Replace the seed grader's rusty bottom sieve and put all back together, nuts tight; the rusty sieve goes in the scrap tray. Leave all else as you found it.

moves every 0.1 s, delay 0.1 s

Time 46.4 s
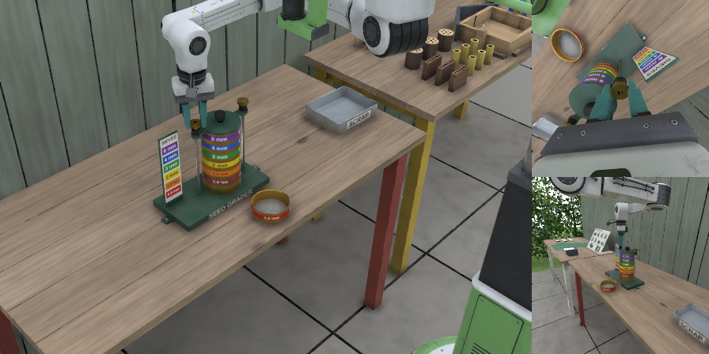C538 R463737606500600500406500466029e525666659

R501500499500445500500
R501499499500444500500e501498501
R501498499500446500500
R501498499500454500500
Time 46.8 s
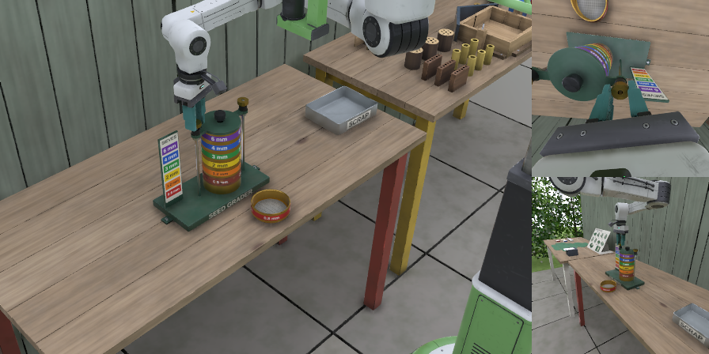C538 R462737606500600500462500408029e524664659

R501497499500465500500
R501498499500480500500
hold
hold
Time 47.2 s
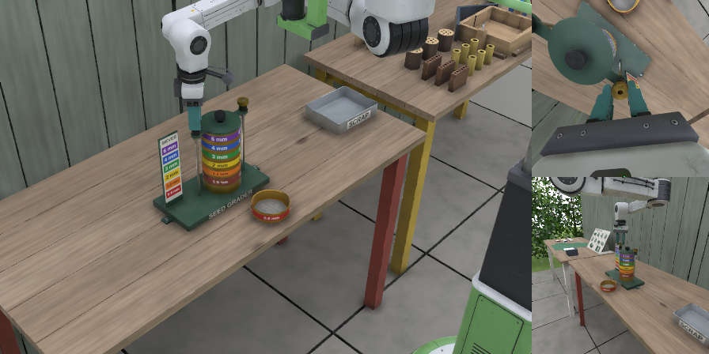C538 R463736606499600501504501400029e524662659

hold
R500493500499505499500
R501487499499509499500
R503484496500514500500
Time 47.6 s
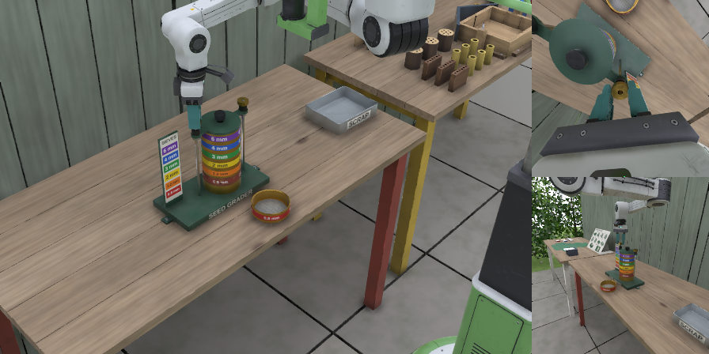C538 R463734606500600500500500400029e524662659

R506486493500518500500
R510494488500519500500
R514505483500519500500
R517517479500519500500
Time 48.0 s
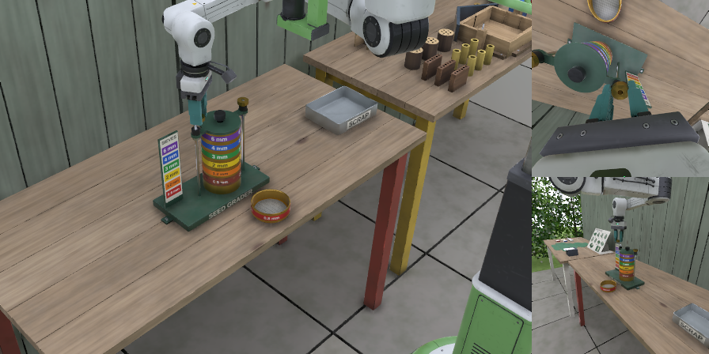C538 R466731602500600500475500403029e524659659

R518528478500520500500
R518537478500520500500
R518542478500519500500e496533492
R517545478500519500500
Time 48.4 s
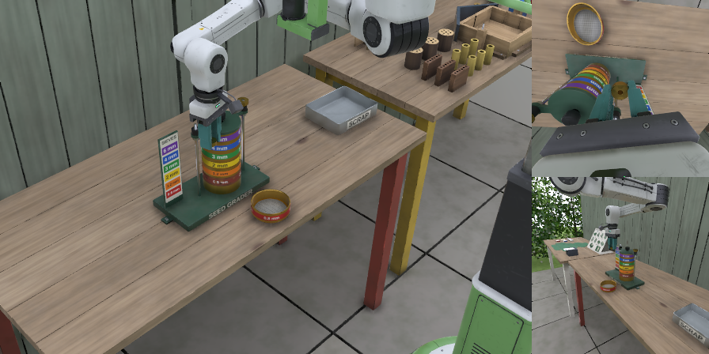C538 R474744593500600500447500415029e523667658

R517547479500519500500
R516548480500519500500
R515548481500519500500
R515548482500519500500e506540487
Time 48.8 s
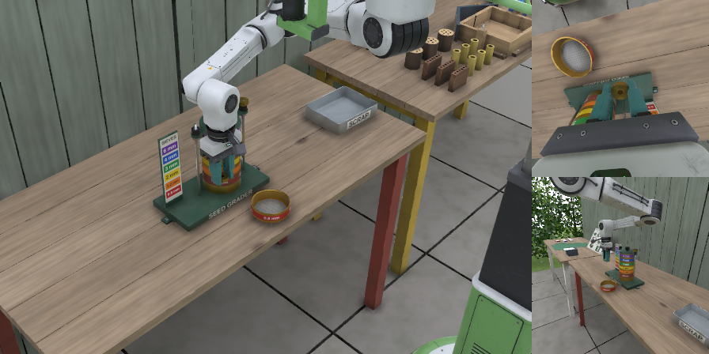C538 R481765584500600500425500433029e521682653

R515548482500519500500e509542485
R514546483500520500500
R512542485500520501500
R510535488500519501500
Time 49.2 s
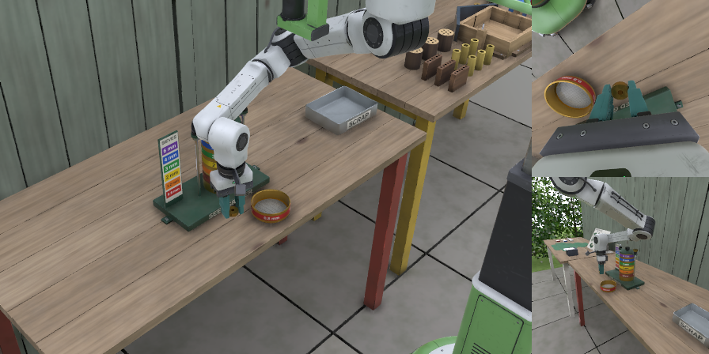C538 R487786576501600500409501458029e524699646

R507527492500518500500
R504518495500514500500
R502511498500509500500
R500507500500505500500
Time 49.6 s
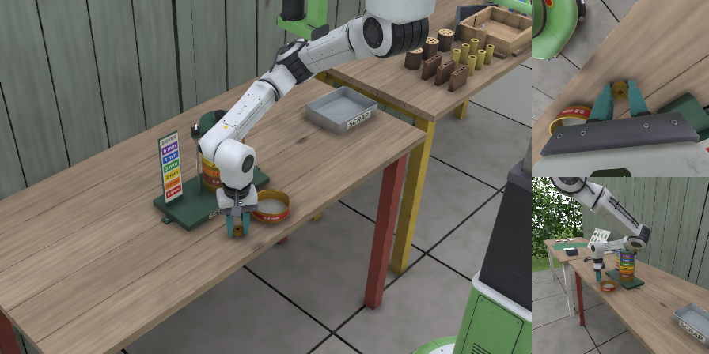C538 R490797573500600500402500481029e528709641

R499504501
hold
hold
R500500500
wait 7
R500500500500500500510
R500500500500500500509
hold
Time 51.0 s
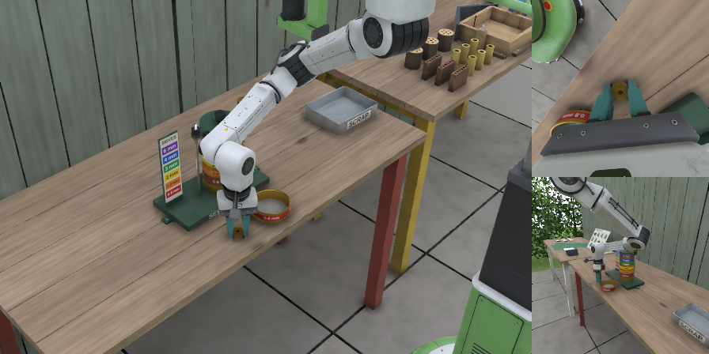C538 R490798573500600500401500484029e529711640

hold
hold
hold
R500497500500501500500
